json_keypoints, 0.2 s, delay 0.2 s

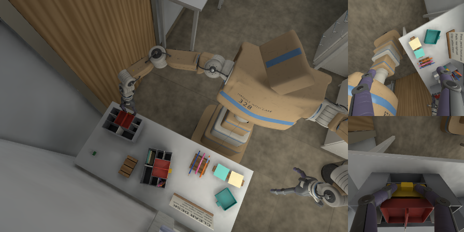R 349 -668 72, 35 5 -93, -5 100 4, 36, tips 0 -27 146, 0 26 146. L 370 211 384, -9 -27 -96, 90 -43 3, 126, tips 0 75 146, 0 -74 147. Base. Camera 592 -221 1316, -27 -14 -95, -45 89 0
{"right": {"points": [306.4, -673.7, 183.8, 349.9, -695.5, 70.6, 347.1, -639.6, 72.6], "thumb": [0.0, -26.8, 145.8], "index": [0.0, 25.9, 146.5]}, "left": {"points": [381.5, 243.1, 498.7, 436.1, 179.7, 385.9, 304.3, 242.5, 381.3], "thumb": [0.0, 74.6, 146.0], "index": [0.0, -74.0, 146.6]}, "base": [0.0, 0.0, 0.000]}

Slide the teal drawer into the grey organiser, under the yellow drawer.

{"right": {"points": [304.6, -674.4, 187.4, 348.4, -696.3, 74.4, 345.6, -640.2, 76.4], "thumb": [0.0, -26.6, 145.8], "index": [0.0, 26.8, 146.5]}, "left": {"points": [381.4, 243.2, 498.6, 436.1, 179.7, 385.9, 304.3, 242.5, 381.2]}}
